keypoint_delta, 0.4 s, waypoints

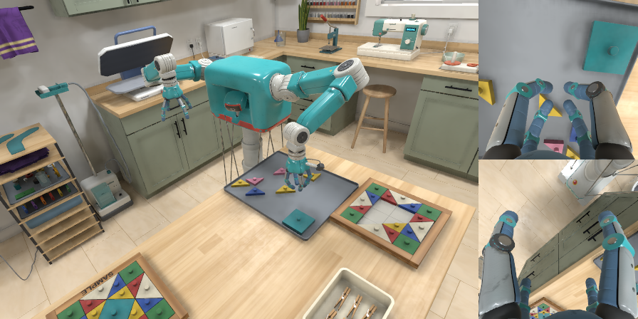R -323 490 1134, 0 100 0, 72 0 -69, 126, tips 0 -73 123, 72 0 123, 0 72 123, -72 0 123. L 157 683 806, 5 100 -7, 10 -8 -99, 25, tips 0 20 123, 19 0 123, 0 -19 123, -19 0 123. Base. Camera 766, -5 56 83, 100 10 0

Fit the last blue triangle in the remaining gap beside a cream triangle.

R500500500 L357507550489504513488498513t500500500i501500500m500500500r500500500 B500500500
